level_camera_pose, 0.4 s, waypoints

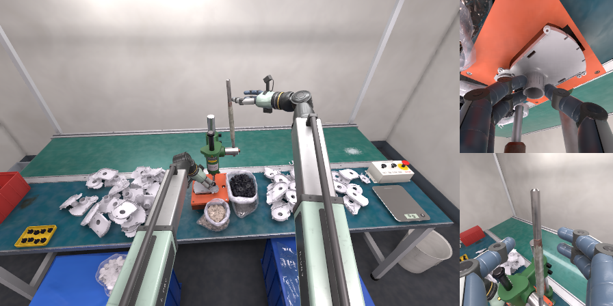R 46 364 784, -75 22 62, 65 13 75, 55, tips 0 -37 146, 12 36 147, -12 36 147. L -115 777 723, 29 88 36, -72 -4 69, 20, tips 0 17 145, 12 -20 146, -12 -19 146. Camera 901, 0 63 77, 100 0 0
R512591446425522562565513575055t500500500i500500500m500500500 L471694431529588536428496569020t500500500i500500500m500500500

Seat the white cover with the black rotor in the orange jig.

R512591446425522562565513575056 L472696431529588536428496569005t500485494i500513496m500511496
